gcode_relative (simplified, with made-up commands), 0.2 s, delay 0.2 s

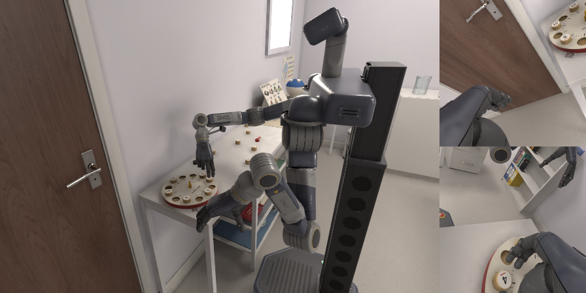R 478 75 867, -3 -2 -100, -56 83 0, 41, tips 15 18 124, 25 75 126, 6 74 125, -10 42 57, -22 41 53. L 251 427 930, 0 0 -100, -98 -20 0, 96, tips 15 12 123, 21 -106 124, 4 -106 125, -13 -107 122, -28 -104 102. Base. Camera 15 900 1430, 40 -81 -42, -90 -43 -4

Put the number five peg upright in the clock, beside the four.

T1 G91 G1 X-16.3 Y-42.1 Z3.9 A0.1 B-0.6 C-4.0 S46.6
T1 M100 (thumb) -0.2 1.2 0.0
T1 M100 (ring) 0.0 0.1 4.0
T1 M100 (little) 0.6 -0.6 1.8
T2 G91 G1 X-0.2 Y-0.4 Z0.2
